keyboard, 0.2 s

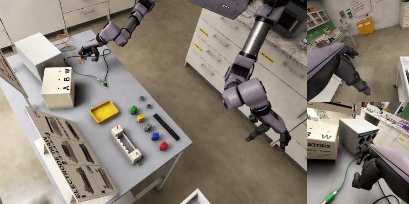R -237 912 902, -7 95 -30, -96 2 29, 13, tips 15 27 108, 23 66 109, 5 44 74, -11 40 66, -27 38 59. L 500 688 349, 8 96 -28, -95 15 26, 96, tips 15 12 123, 26 -105 124, 5 -106 125, -16 -106 122, -40 -102 103. Base. Camera 1012, 11 81 58, 99 -13 0

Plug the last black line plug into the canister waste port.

R> d30 f10 s16 i3 q13
